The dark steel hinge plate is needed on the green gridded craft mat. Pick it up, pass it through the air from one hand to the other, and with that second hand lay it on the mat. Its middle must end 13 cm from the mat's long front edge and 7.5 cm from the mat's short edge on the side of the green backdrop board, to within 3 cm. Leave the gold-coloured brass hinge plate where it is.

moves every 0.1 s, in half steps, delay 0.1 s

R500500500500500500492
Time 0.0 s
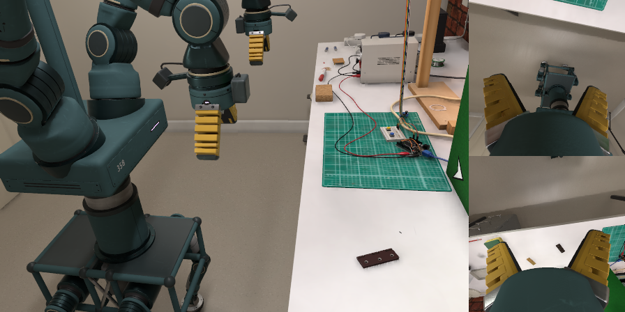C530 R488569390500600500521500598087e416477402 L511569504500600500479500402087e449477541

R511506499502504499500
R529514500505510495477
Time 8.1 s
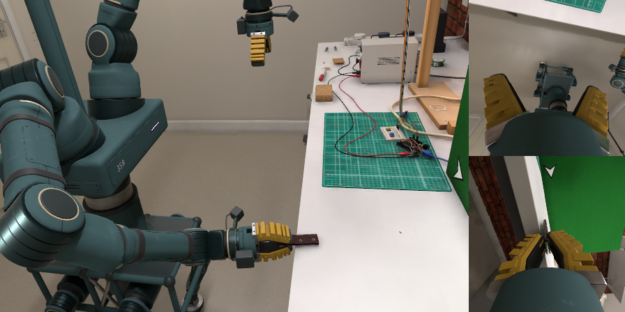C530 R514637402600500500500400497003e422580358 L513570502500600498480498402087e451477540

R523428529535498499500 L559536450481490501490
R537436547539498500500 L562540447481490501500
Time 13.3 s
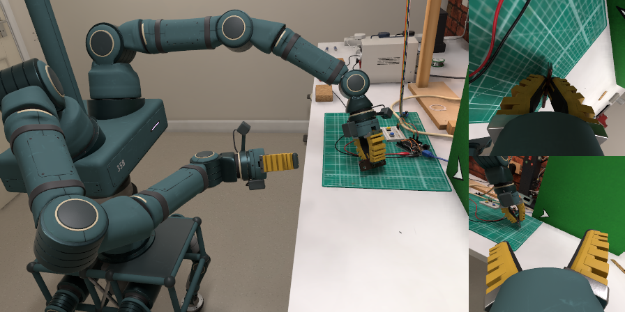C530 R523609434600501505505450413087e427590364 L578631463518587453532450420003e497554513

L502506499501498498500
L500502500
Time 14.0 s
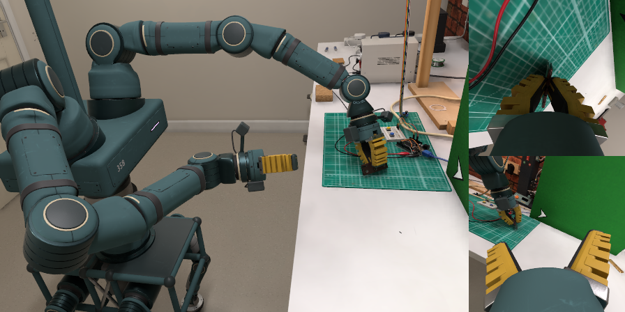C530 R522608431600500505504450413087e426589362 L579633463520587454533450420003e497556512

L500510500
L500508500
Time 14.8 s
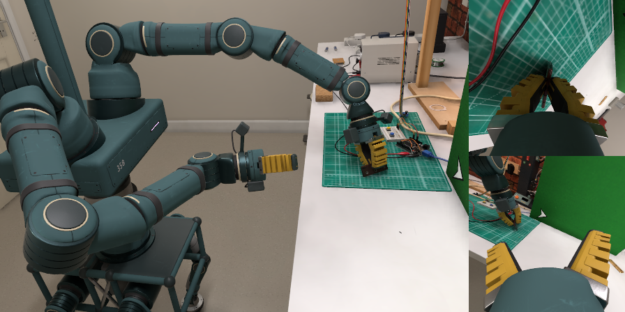C530 R522608432600500505504450413087e426589362 L579634463520587454533450420003e497558512

L500500500499500502510
L500498500499498502508
L497496503
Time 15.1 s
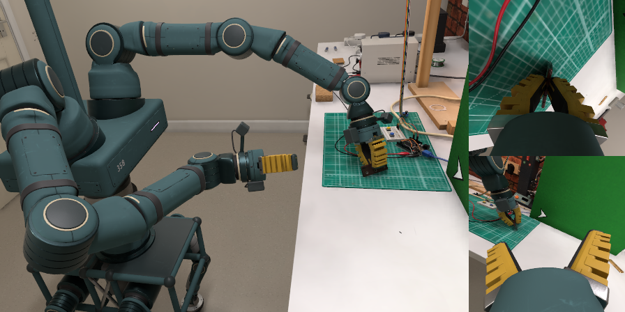C530 R522608432600500505504450413087e426589362 L579634463519587454533450420003e497558512

L496490507
L493486517
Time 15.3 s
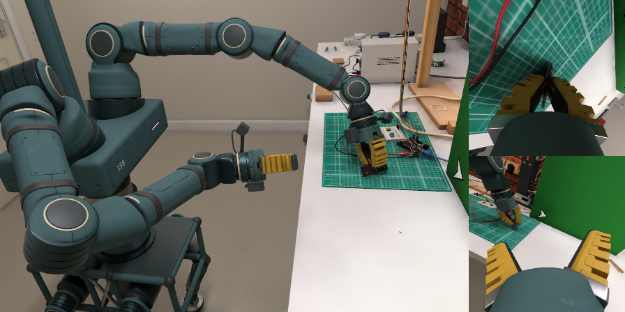C530 R522608431600500505504450413087e426589362 L579634463519587454534450420004e497557512

L491482525
L488474530
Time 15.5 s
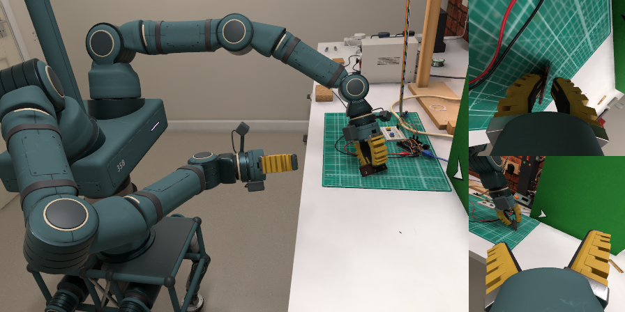C530 R522608431600500505504450413087e426589362 L578633464519587454534450421016e497554514

L487462532500502500529
L487442532
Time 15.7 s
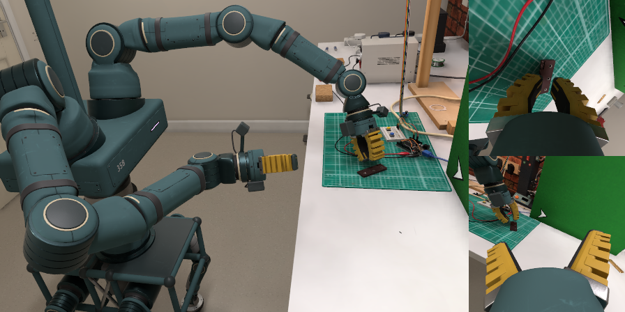C530 R522608431600500505504450413087e426589362 L577630467519587454534450421016e497549517

L487426534500500500540
L487408532500500500540
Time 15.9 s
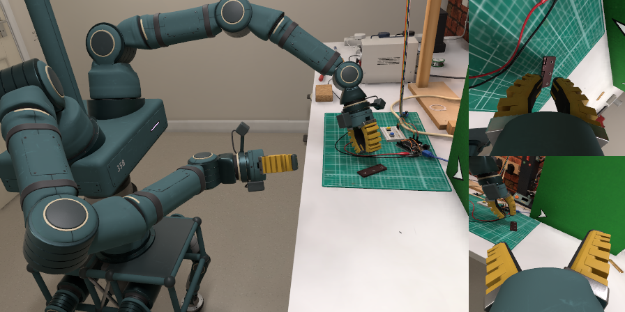C530 R522608431600500505504450413087e426589362 L575625471519587454534450420016e497543521

L487404532501500502540
L489412526501500502540
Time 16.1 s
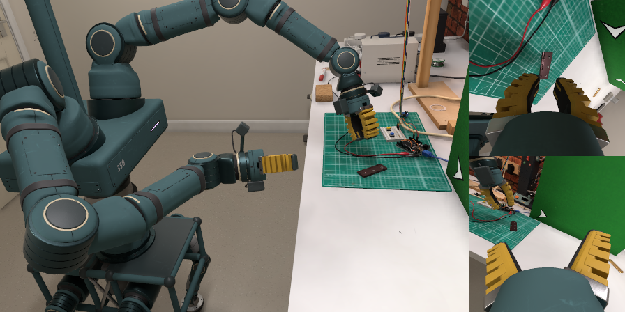C530 R522608431600500505504450413087e426589362 L574616474520586454534450420036e495534525

L493432519500500500530
L495464509
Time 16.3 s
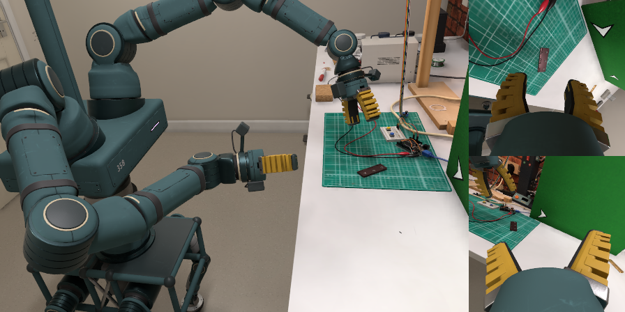C530 R522608431600500505504450413087e426589362 L573606477520587454534450420057e493526527

L499488504
hold
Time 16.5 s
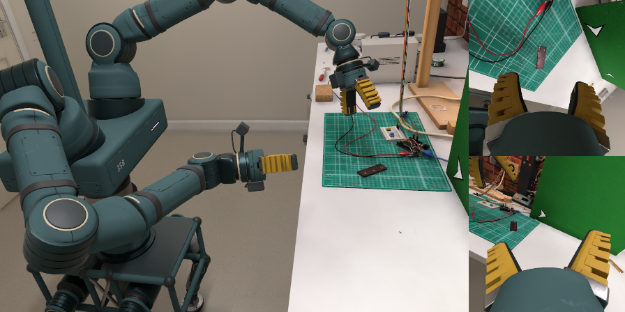C530 R522608432600500505504450413087e426589362 L572602478520587454534450420082e492522528

hold
hold
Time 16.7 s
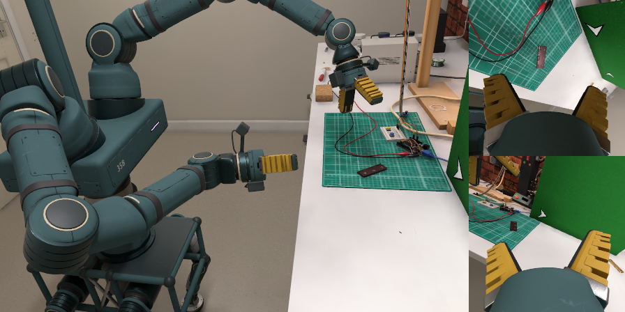C530 R522608431600500505504450413087e426589362 L572601478520587454534450420087e491522528

hold
hold
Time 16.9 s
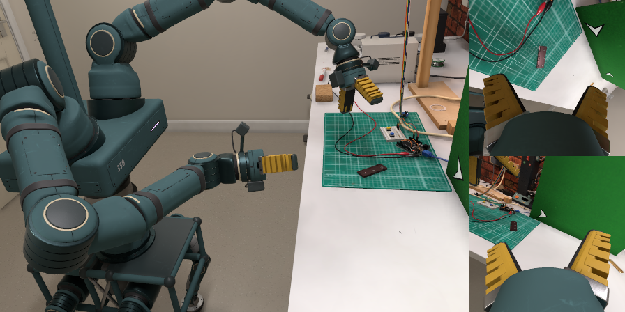C530 R522608432600500505504450413087e426589362 L572601478520587454534450420087e492522528

hold
hold
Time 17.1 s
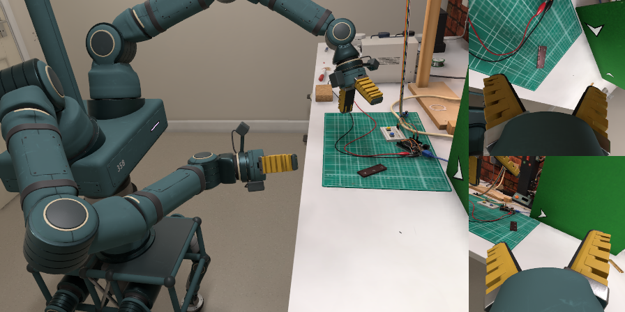C530 R522608432600500505504450413087e426589362 L572601478520587454534450420087e492523528

hold
hold
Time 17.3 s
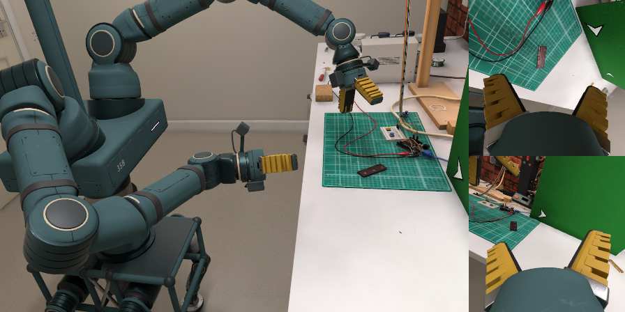C530 R522608432600500505504450413087e426589362 L572601478520587454534450420087e492523528

hold
hold
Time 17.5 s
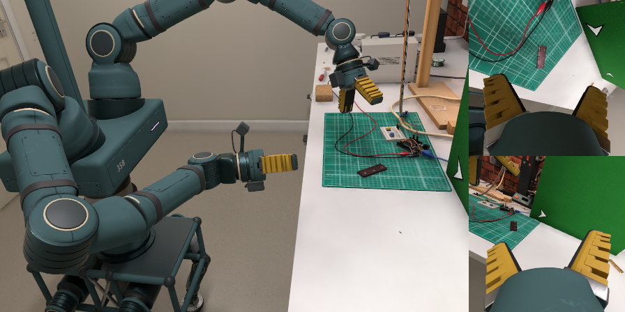C530 R522608431600500505504450413087e426589362 L572601478520587454534450420087e492523528

done
